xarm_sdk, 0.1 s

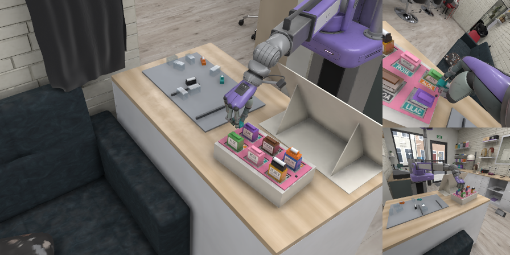R 743 234 1028, 0 -1 -100, 100 7 0, 14, tips 15 31 122, 24 60 122, 6 60 123, -8 28 64, -17 31 57. Base. Camera 1454 959 1869, -44 -61 -65, -82 58 1
arm.set_servo_cartesian([743.3, 234.0, 1028.3, -179.9, 0.3, 93.9])
arm.set_gripper_position(132)
arm.move_thumb(15.3, 30.7, 122.0)
arm.move_index(23.7, 60.4, 122.5)
arm.move_middle(6.1, 60.0, 122.8)
arm.move_ring(-7.7, 28.5, 64.2)
arm.move_little(-17.0, 31.3, 56.6)
base.move(0.0, 0.0, 0.0)

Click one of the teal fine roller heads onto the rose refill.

arm.set_servo_cartesian([751.4, 291.6, 1038.0, -180.2, 0.0, 95.9])
arm.set_gripper_position(0)
arm.move_thumb(15.8, 43.4, 118.2)
arm.move_index(22.3, 54.9, 121.7)
arm.move_middle(5.4, 52.9, 120.0)
arm.move_ring(-7.8, 28.6, 62.7)
arm.move_little(-16.5, 30.5, 58.2)
base.move(0.2, -0.2, 0.0)
